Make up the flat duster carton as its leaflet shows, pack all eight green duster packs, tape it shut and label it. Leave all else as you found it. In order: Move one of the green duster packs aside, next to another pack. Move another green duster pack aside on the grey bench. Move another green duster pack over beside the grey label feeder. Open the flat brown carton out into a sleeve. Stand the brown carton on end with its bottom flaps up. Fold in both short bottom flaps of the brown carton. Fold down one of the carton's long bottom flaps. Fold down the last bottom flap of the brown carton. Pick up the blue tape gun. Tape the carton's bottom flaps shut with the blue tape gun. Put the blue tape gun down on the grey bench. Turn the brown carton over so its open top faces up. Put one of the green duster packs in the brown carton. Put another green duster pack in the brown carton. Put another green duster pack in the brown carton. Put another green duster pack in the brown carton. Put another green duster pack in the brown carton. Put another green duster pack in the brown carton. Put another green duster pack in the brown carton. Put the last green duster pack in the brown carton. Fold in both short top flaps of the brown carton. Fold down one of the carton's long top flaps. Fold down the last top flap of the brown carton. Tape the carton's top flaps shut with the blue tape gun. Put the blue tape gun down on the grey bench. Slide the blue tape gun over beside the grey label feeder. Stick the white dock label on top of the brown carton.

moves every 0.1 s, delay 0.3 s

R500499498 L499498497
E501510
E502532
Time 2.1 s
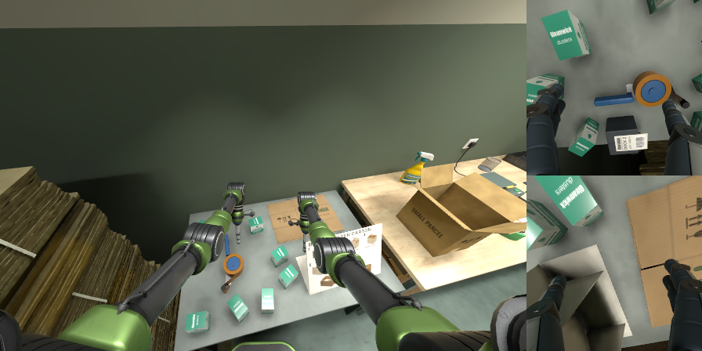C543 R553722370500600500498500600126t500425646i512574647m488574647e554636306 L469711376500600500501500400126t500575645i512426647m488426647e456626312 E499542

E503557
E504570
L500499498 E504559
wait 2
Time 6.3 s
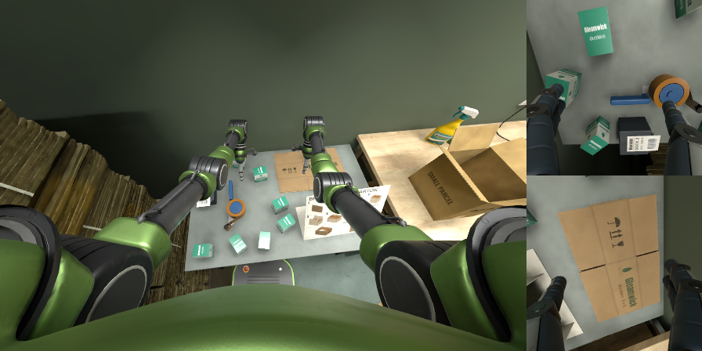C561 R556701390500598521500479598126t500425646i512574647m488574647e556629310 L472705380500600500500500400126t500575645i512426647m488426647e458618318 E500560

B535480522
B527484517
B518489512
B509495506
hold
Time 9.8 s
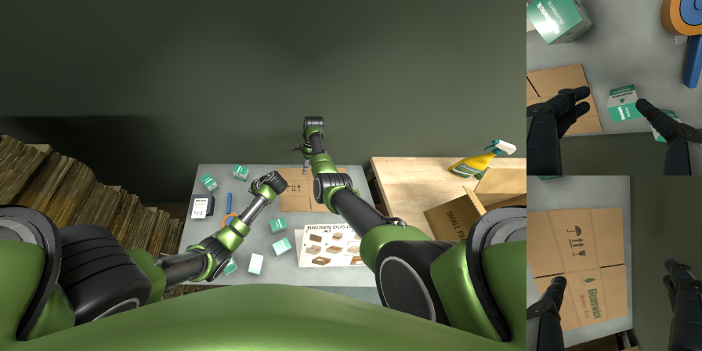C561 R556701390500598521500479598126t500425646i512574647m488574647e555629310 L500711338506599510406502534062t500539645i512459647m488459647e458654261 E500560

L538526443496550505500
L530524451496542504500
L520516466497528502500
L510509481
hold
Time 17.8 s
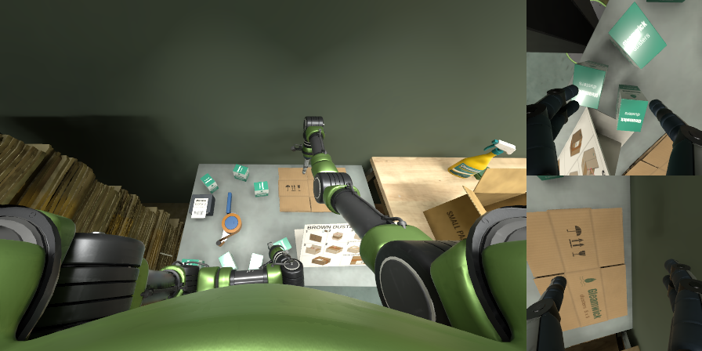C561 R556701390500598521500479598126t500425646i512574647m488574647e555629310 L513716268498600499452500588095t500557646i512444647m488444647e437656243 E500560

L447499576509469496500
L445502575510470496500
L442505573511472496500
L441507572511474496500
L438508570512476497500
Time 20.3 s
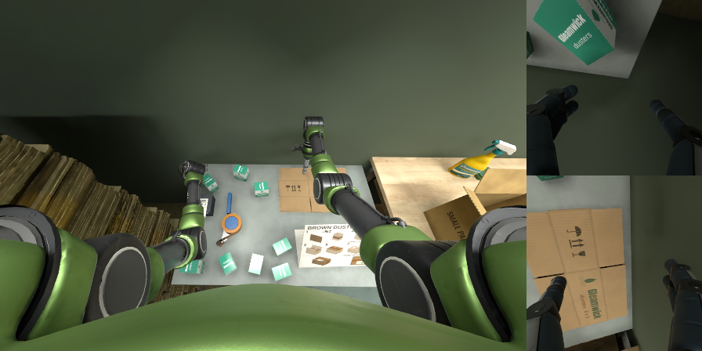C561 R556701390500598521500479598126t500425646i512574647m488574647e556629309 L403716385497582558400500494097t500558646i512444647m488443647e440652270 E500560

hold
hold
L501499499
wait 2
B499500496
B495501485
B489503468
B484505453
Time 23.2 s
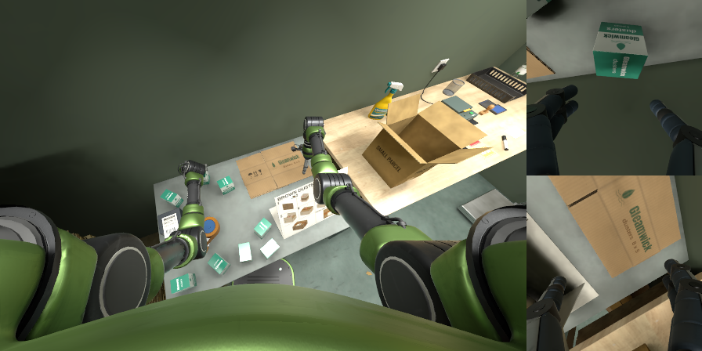C561 R556701390500598521500479598126t500425646i512574647m488574647e556629310 L403715386497581558400500494097t500558646i512444647m488443647e439652271 E500560

L498525497
R500499498 L499518497
L500510498
hold
hold
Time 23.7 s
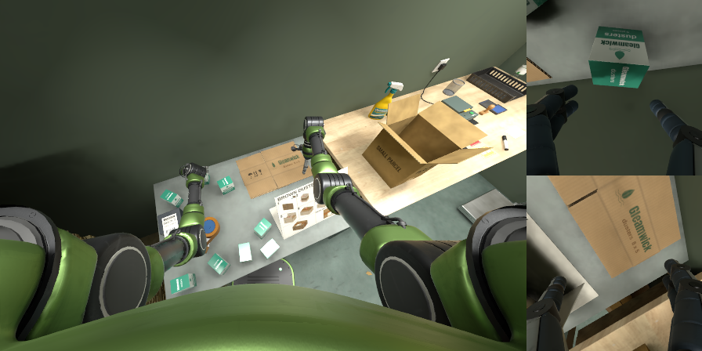C561 R556701390500598521500479598126t500425646i512574647m488574647e556629309 L402721385496581558400500494097t500558646i512444647m488443647e439652272 E500560

hold
hold
L500516499500501500500
L500532499t500496500i500503500m500503500
L500538498i500504500m500504500
L501531499t500496500i500504500
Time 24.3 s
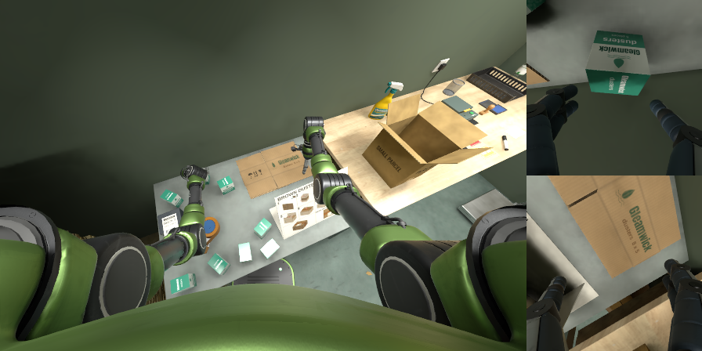C561 R556701390500598521500479598126t500425646i512574647m488574647e556629309 L402725385496581559400500493097t500558646i512444647m488443647e439652273 E500560

L501519498t500495500i500504500m500504500
Li500504500m500504500
Lt500495500i500504500m500504500
Lt500495500i500505500m500504500
Lt500501500i500505500m500504500
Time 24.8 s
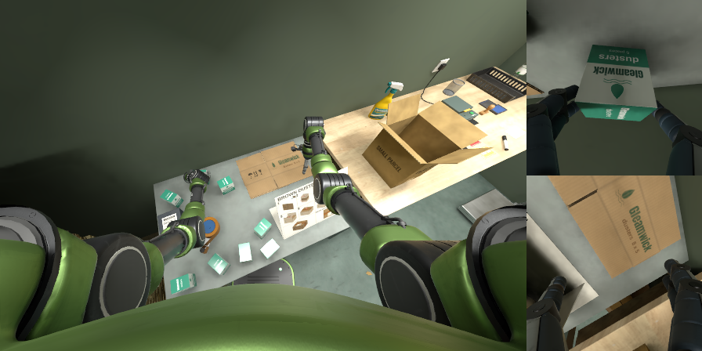C561 R556701390500598521500479598126t500425646i512574647m488574647e556629309 L402736385497581559400500494088t500553646i512448647m488447647e438649279 E500560

L500498499t500502500i500505500m500504500
L500493499i500499500m500504500
L500485499i500498500m500505500
L500473499
L498465499499499502500t500498500i500502500m500501500
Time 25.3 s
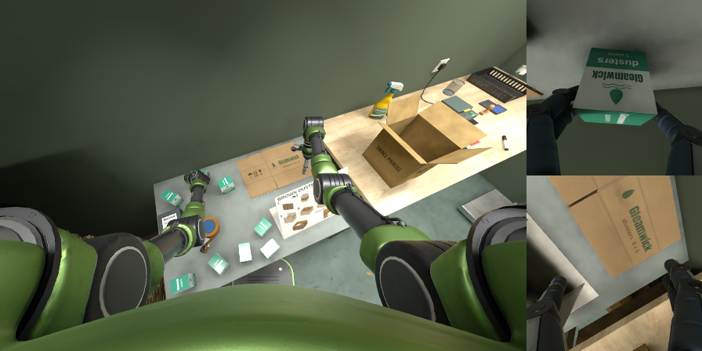C561 R556701390500598521500479598126t500425646i512574647m488574647e556629309 L402737385497581559400500494080t500551646i512453647m488453647e437649279 E500560

L485463500491492508500t500493500i500506500m500502500
L469467500483486515500t500490500i500508500m500505500
L451476498480485515500m500506500
L440486495484489510500t500491500i500509500m500508500
L440502491495499499500t500491500
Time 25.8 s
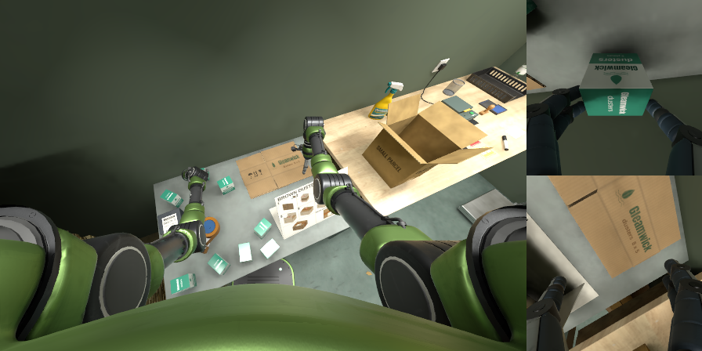C561 R556701390500598521500479598126t500425646i512574647m488574647e556629309 L401728385494582557400498492079t500551646i512453647m488455647e438651276 E500560

L448515488507508490500
L462518487515513487500
L474513488519513489500
L485505492515509493500
hold
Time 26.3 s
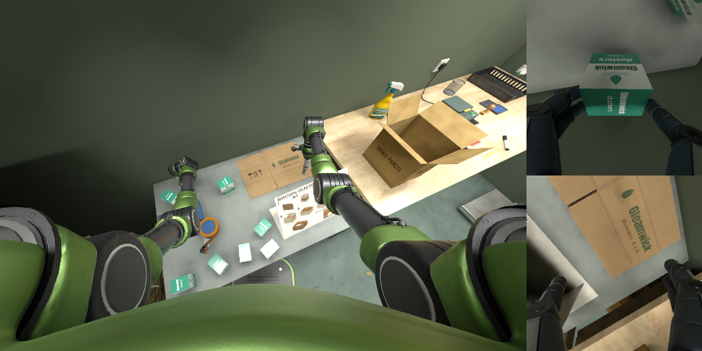C561 R556701389500598521500479598126t500425646i512574647m488574647e556629308 L380725383482589542402488484077t500549645i512454647m488456647e432646284 E500560

hold
hold
L501499499501500500500
hold
hold
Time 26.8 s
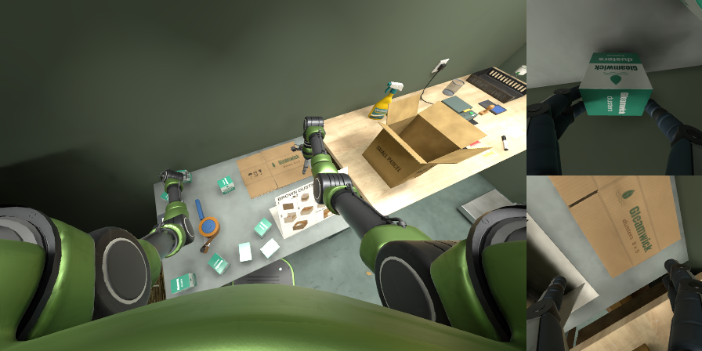C561 R556701390500598521500479598126t500425646i512574647m488574647e556629310 L374728381497581558400500495077t500549645i512454647m488456647e428648279 E500560

L501500497495500500500
L501502497489500501500
L502503497484500501500
L502504497483500501500
L502506497485500501500
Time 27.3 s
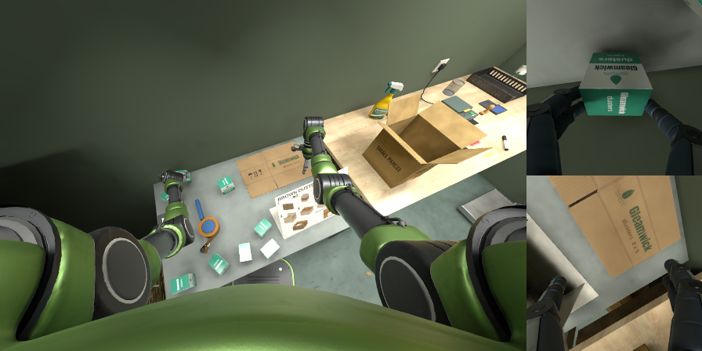C561 R556701390500598521500479598126t500425646i512574647m488574647e556629309 L374729381497582558400500495077t500549645i512454647m488456647e428648278 E500560

L501508497489500501500t500493500i500506500m500505500
L501506497493500501500t500498500i500502500m500502500
L501503498t500501500i500499500m500499500
Lt500502500i500498500m500498500
Lt500503500i500497500m500497500
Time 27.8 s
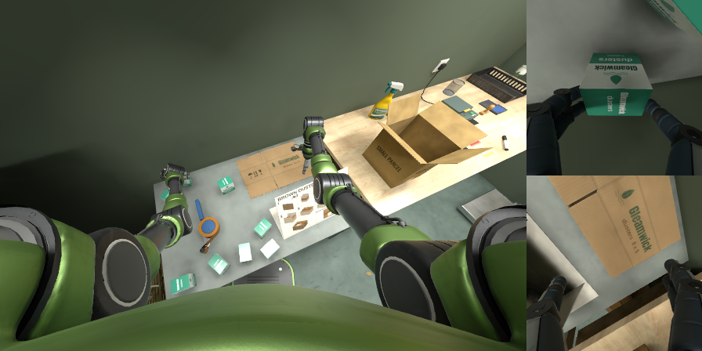C561 R556701390500598521500479598126t500425646i512574647m488574647e556629309 L374732380496591541400497495077t500549645i512454647m488456647e426644286 E500560

Lt500504500i500496500m500496500
Lt500506500i500494500m500492500
Lt500503500
hold
hold
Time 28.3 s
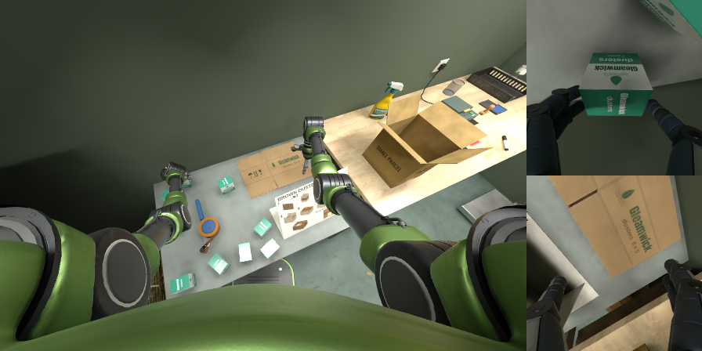C561 R556701390500598521500479598126t500425646i512574647m488574647e556629309 L374733380495592538400497495084t500552645i512451647m488452647e426643288 E500560

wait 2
L500497499
L500489499
L501479499
L501472498
L501469499
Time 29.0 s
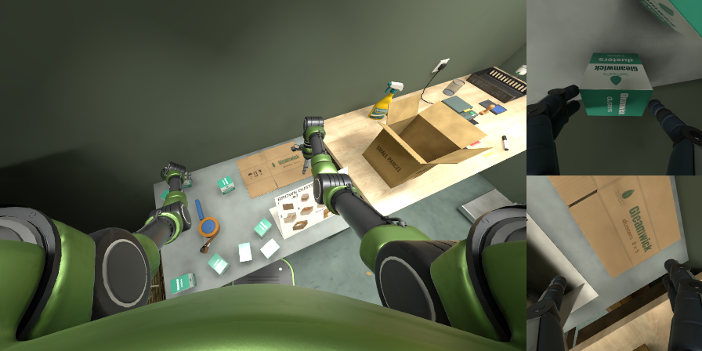C561 R556701390500598521500479598126t500425646i512574647m488574647e556629309 L374733380495592538400497495092t500556645i512446647m488446647e426643288 E500560

L501477498
L501486499
hold
hold
hold
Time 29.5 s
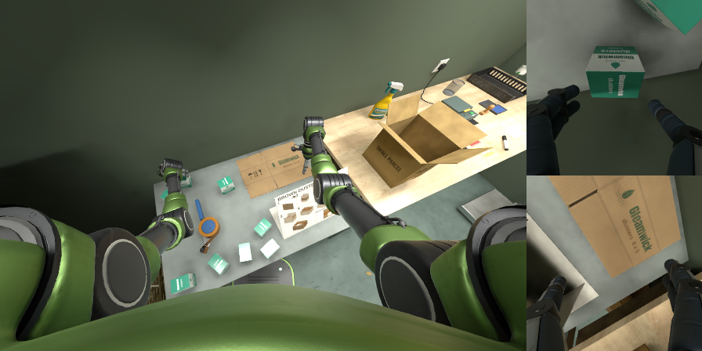C561 R556701390500598521500479598126t500425646i512574647m488574647e556629309 L374723380495592538400497495092t500556645i512446647m488446647e427646284 E500560

hold
L513491496491506498500t500496500i500503500m500503500
L527485493482513495500t500495500i500504500m500509500
L549482491475523492500t500495500
L566486489473531490500t500495500i500504500m500504500
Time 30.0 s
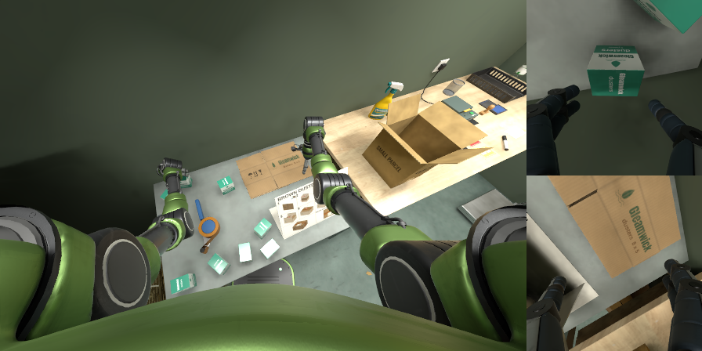C561 R556701390500598521500479598126t500425646i512574647m488574647e556629309 L374723379495593538400497496092t500555645i512446647m488446647e428646283 E500560

L578493488476537489500t500495500i500504500m500503500
L583500487480541489500i500504500
L585508487486542489500t500499500i500501500m500501500
L585513487492543489500t500495500i500503500m500504500
L585517489498542489500t500498500i500501500m500500499
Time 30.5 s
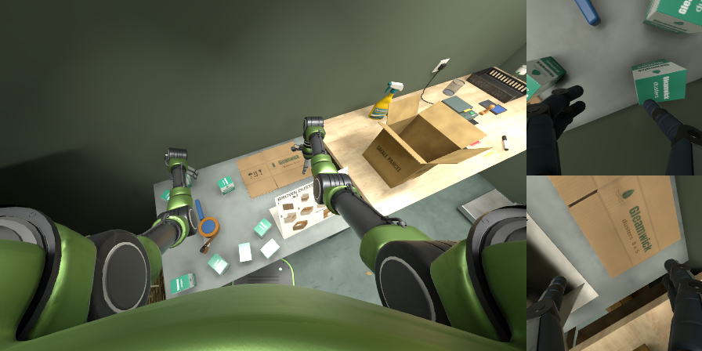C561 R556701390500598521500479598126t500425646i512574647m488574647e556629309 L393719376511599509403508524079t500549645i512451647m488453647e431645286 E500560

L583517492504541489500t500495500i500504500m500503500
L574514496508535489500t500502500i500501500m500499500
L562509500509528489500t500502500m500499500
L541504501507518492500
hold
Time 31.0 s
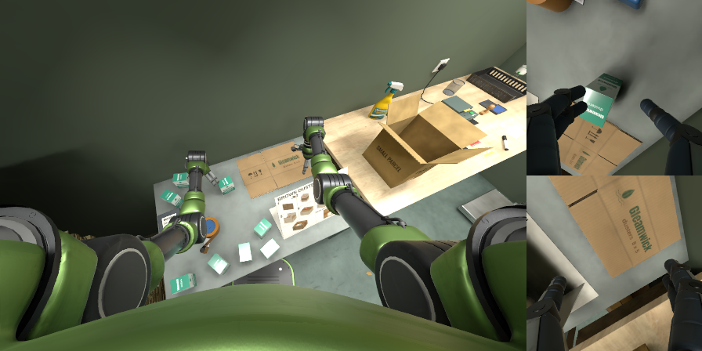C561 R556701390500598521500479598126t500425646i512574647m488574647e556629309 L429724371524596487438525574071t500544645i512455647m488456647e439648282 E500560

L509501499
L503500499
L501500499501500499500
hold
hold
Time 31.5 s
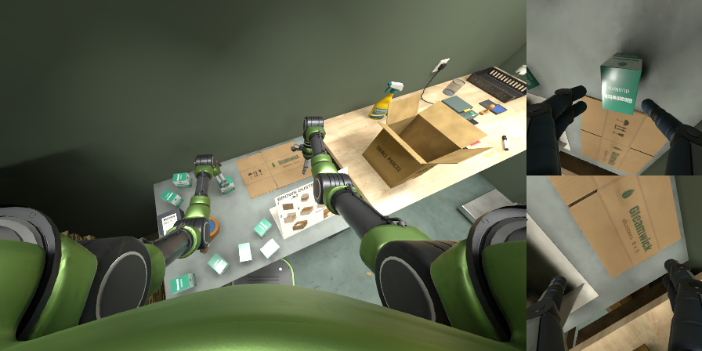C561 R556701390500598521500479598126t500425646i512574647m488574647e556629309 L442726372529595488456524587073t500546645i512455647m488455647e442650278 E500560

L500516499
L500532500500499500500t500496500i500504500m500504500
L500537500t500495500i500505500m500505500
L500531500t500495500m500505500
L500519499t500495500i500505500m500505500
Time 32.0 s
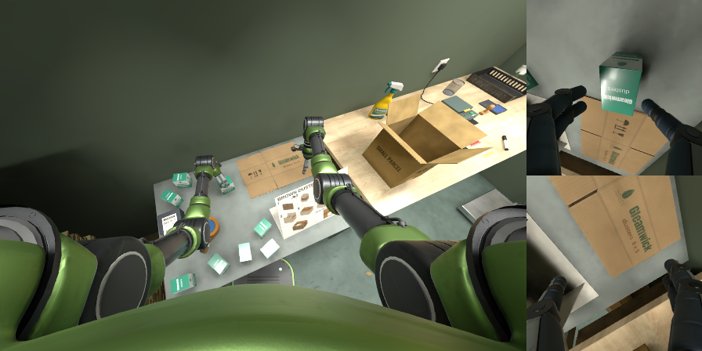C561 R556701390500598521500479598126t500425646i512574647m488574647e556629309 L443728372530595489456524587073t500546645i512455647m488455647e442650278 E500560

Lt500495500i500505500m500505500
Lt500495500i500505500m500505500
Lt500495500i500505500m500505500
Lt500495500i500505500m500505500
L500498499t500499500i500501500m500501500
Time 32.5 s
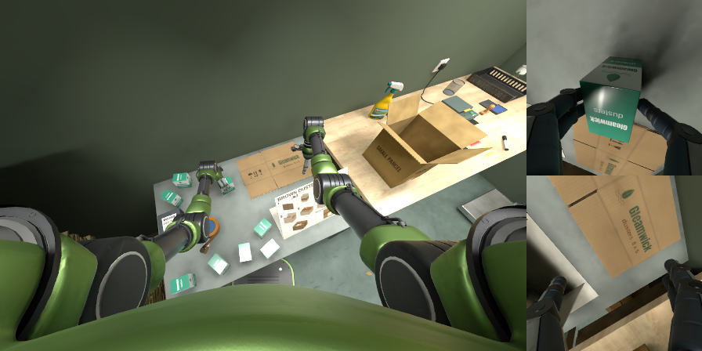C561 R556701390500598521500479598126t500425646i512574647m488574647e556629309 L443738372530595489456524586060t500539645i512462647m488462647e441648282 E500560

L500492500t500497499i500503499m500503499
L500487499t500493499i500505499m500505499
L500487499t500490498i500507499m500507499
hold
L501495499t500490498i500507499m500507499
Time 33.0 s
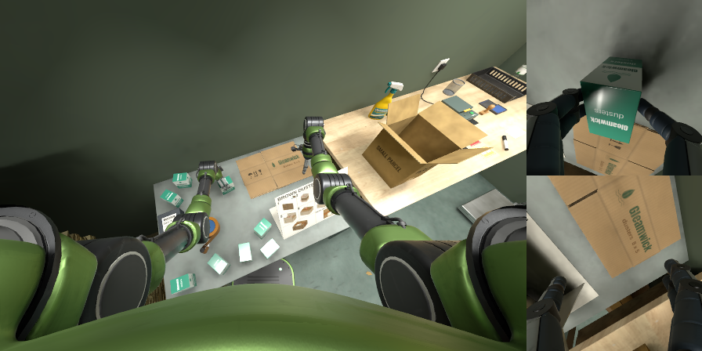C561 R556701390500598521500479598126t500425646i512574647m488574647e556629309 L443737372530595489456524586054t500537645i512465647m488465647e441648282 E500560

L501497499
Lt500491499i500508499
Lm500508499
L500497499
L500485499
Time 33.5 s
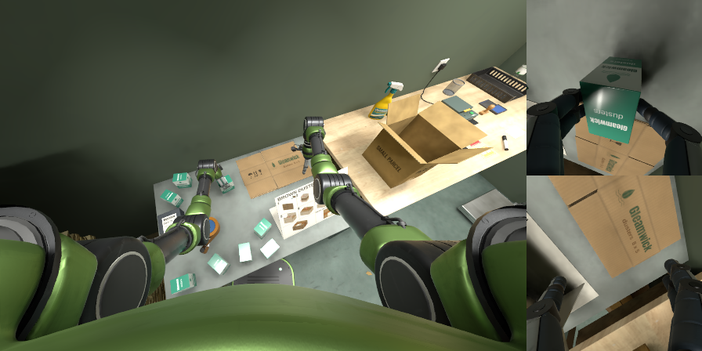C561 R556701390500598521500479598126t500425646i512574647m488574647e556629309 L443735372530595489456524586052t500535645i512465647m488465646e441649281 E500560

L501473500501498499500
L507468506505487493500
L514468513510474486500
L519468519512462479500
L519464524513456474500
L515459524512454471500
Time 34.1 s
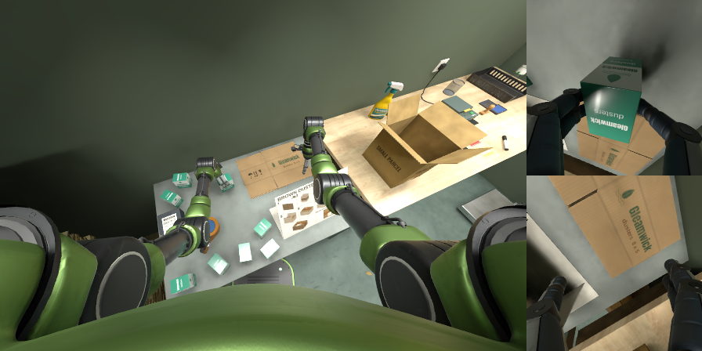C561 R556701390500598521500479598126t500425646i512574647m488574647e556629309 L443729373531595491453523585052t500535645i512466647m488466646e442650278 E500560

L509454523511453469500
L502450521510453468500
L495447518508453466500
L487446515506454465500
L481447511505454465500
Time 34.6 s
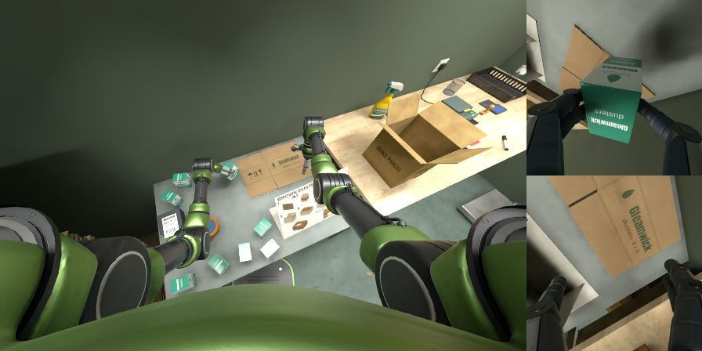C561 R556701390500598521500479598126t500425646i512574647m488574647e556629309 L450714382554578530422533554052t500535645i512466647m488466646e442653270 E500560

L474449506503454465500
L468452502501454465500
L462455496500454465500
L458459491498454465500
L454465484497454465500
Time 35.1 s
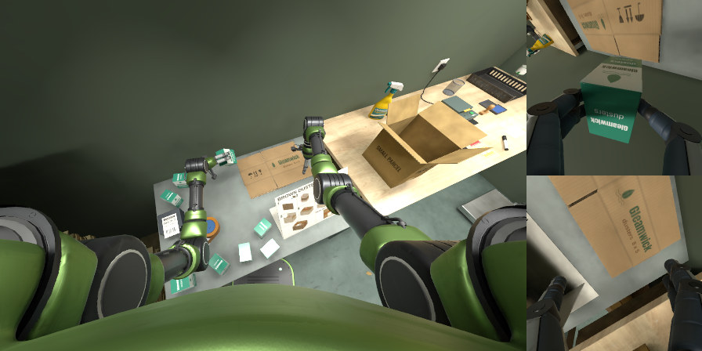C561 R556701390500598521500479598126t500425646i512574647m488574647e556629309 L446694389551549571426567507052t500535645i512466647m488466646e442655262 E500560

L451470478495454466500
L449477471494453467500
L449482465493453467500
L449489457491453468500
L450494451490453469500
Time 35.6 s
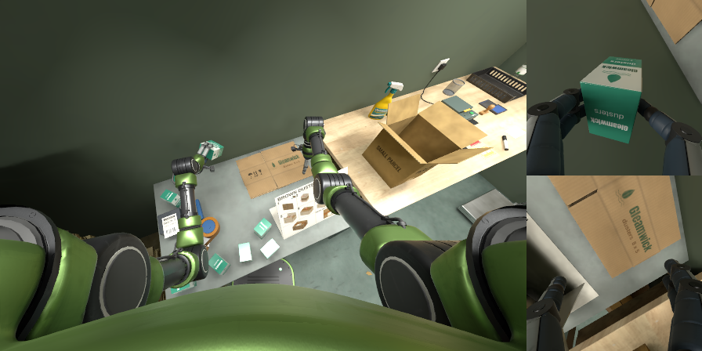C561 R556701390500598521500479598126t500425646i512574647m488574647e556629309 L428678386517534592473592471052t500535645i512466647m488466646e442656256 E500560

L452500444488452470500
L454505438487452471500
L458510432486451472500
L461514427485451473500
L466517424484451474500
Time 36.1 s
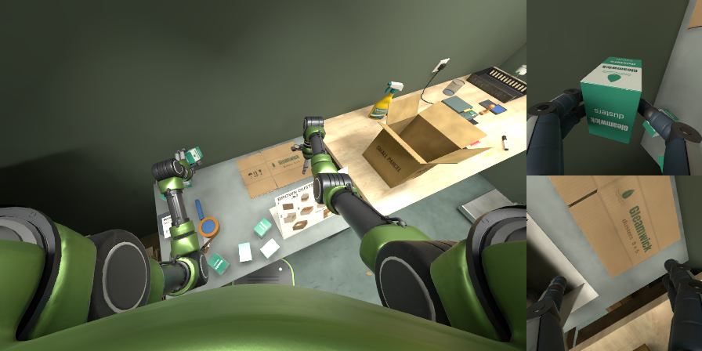C561 R556701390500598521500479598126t500425646i512574647m488574647e556629310 L408674370476547585535586462052t500535645i512466647m488466646e442656251 E500560

L470520422484452475500
L475524420484452476500
L479527420484451477500
L483531420484450478500
L488535421484450478500
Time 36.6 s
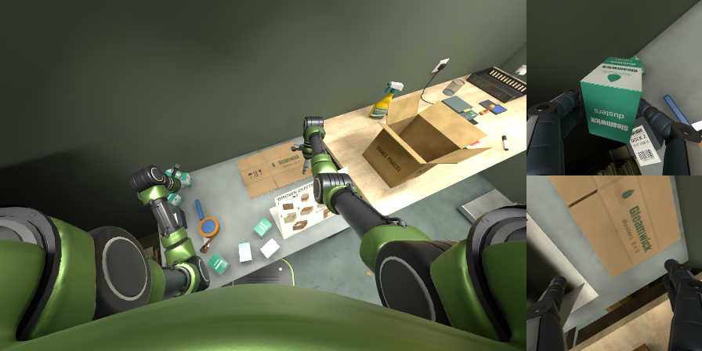C561 R556701390500598521500479598126t500425646i512574647m488574647e556629310 L392680342454575548581558487052t500535645i512466647m488466646e444657246 E500560

L492541423486449478500
L496545426487448479500
L501552429488448480500
L504557434490448482500
L509563439492448483500
